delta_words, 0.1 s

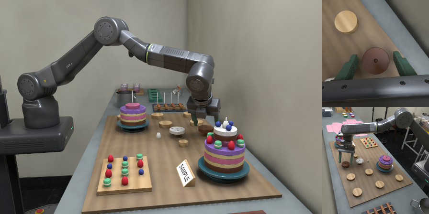R 173 301 900, 22 85 48, 91 0 -41, 71. Base. Camera 357, 0 25 97, 100 0 0

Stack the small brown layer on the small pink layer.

R down 11 tipaway 0 B500500500
